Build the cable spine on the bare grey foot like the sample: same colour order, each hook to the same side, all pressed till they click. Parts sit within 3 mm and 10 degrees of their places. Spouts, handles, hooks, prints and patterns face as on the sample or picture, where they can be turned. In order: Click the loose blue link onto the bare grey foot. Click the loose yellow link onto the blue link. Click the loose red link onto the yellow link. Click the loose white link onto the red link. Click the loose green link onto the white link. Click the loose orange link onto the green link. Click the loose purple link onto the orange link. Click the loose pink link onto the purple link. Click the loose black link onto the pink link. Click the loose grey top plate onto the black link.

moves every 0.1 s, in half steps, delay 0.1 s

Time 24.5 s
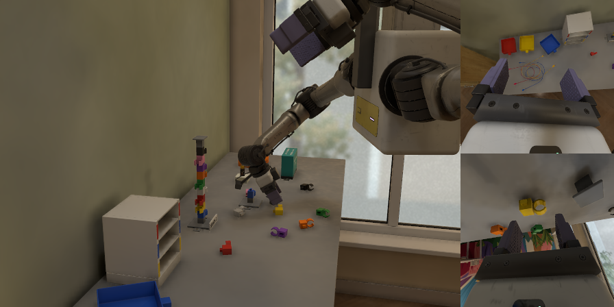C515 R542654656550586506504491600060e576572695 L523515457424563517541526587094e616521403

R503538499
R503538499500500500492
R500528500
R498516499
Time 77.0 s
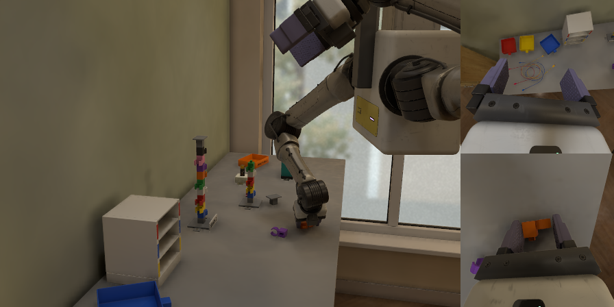C515 R563661624503576565599490507048e546591667 L523515457424563517541526587094e616521403

R500500500500500500492
hold
R500500500500500500492
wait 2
R500492500
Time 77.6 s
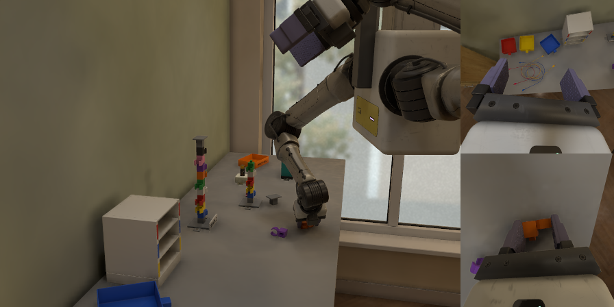C515 R563661624503576565599490507047e546590667 L523515457424563517541526587094e616521403

R500482500497498501500
R497466503494494500500
R493454508493492497500
R482444519487486495500
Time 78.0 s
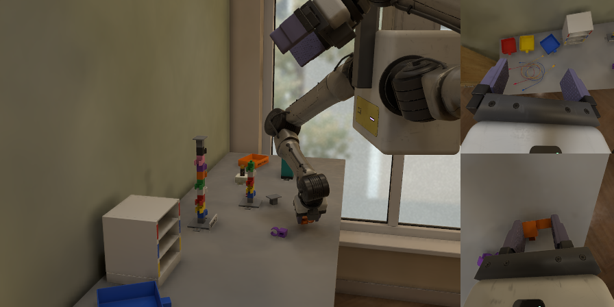C515 R563654625501579562599490511047e546586670 L523515457424563517541526587094e616521403

R470440531483482493500
R462440545478478491500
R458444552475476488500
R455450553474476485500
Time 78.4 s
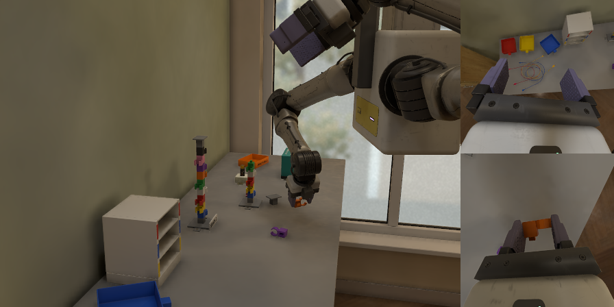C515 R554640635498589546594486531047e551568686 L523515457424563517542526587094e616521403

R455456553474476485500
R455462553474478485500
R457464554474478483500
R458468552475478481500
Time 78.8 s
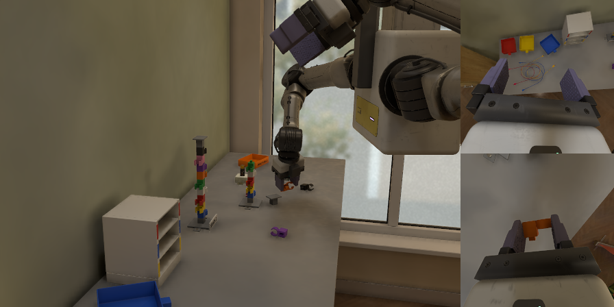C515 R546633645503595530587483546047e568550699 L523515457424563517542526587094e616521403

R460470551475478481500
R461472549473480481500
R464474548474480479500
R464476546474480479500
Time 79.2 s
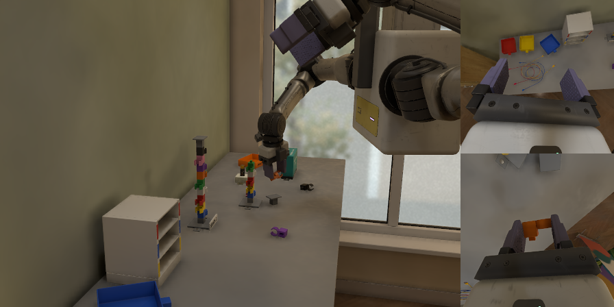C515 R537627655514598513576481562047e580543703 L523515457424563517541526587094e616521403

R465478544474480479500
R468480543475482477500
R470480542475482477500
R471482540477480478500
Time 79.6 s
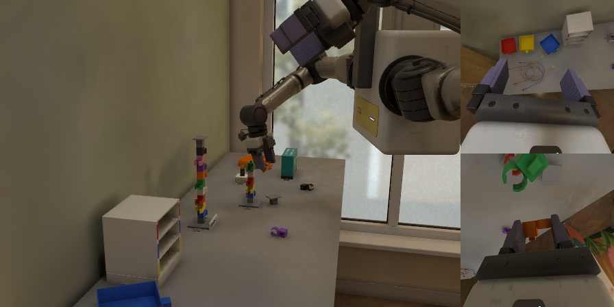C515 R530622665529596496564483575047e580541703 L523515457424563517541526587094e616521403

R474484539477480478500
R475484535476480475500
R476486533476482475500e457498489
R478488534477482476500e450496486
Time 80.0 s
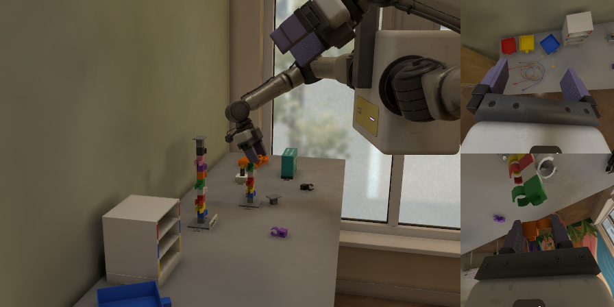C515 R525619673547587485550488586047e573541701 L523515457424563517541526587094e616521403

R478488532479480477500e448500484
R481488531479478477500e449508482
R485492526479480477500
R489500522481482477500
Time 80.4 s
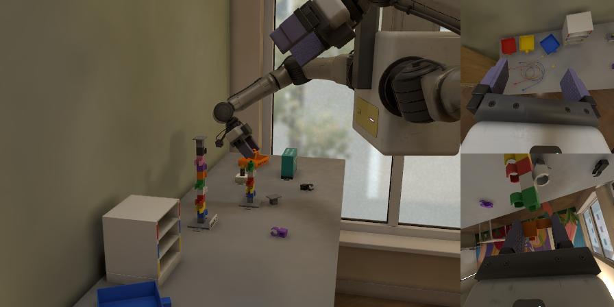C515 R520616680565573479534496594047e562542697 L523515457424563517541526587094e615521403

R493506517486482481500
R496512511491486486500
R500514504494492489500
R502512501496496494500
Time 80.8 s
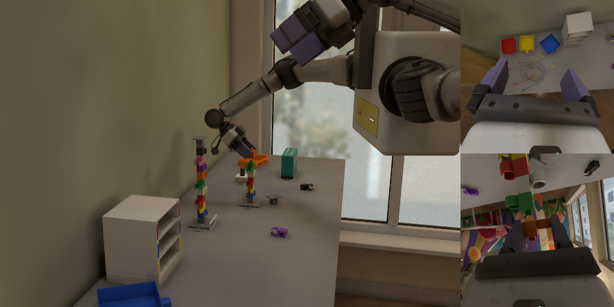C515 R520618682574565481526500597047e555545694 L523515457424563517541526587094e615521403

hold
R499502502500498500500
hold
hold
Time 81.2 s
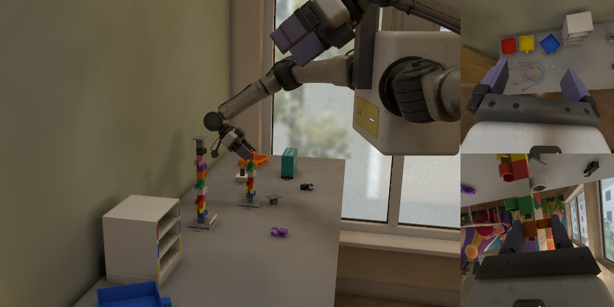C515 R520619682574564481524500597047e554546693 L523515457424563517541526587094e615521403

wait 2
R498504499
R498506499
R498508499
R500510500
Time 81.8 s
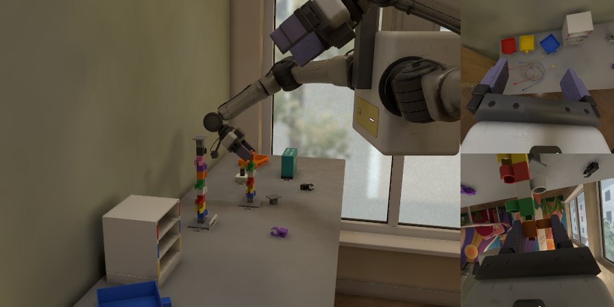C515 R520620682574564481524500597047e554546693 L523515457424563517541526587094e615521403

R500512500
R497512501
hold
hold
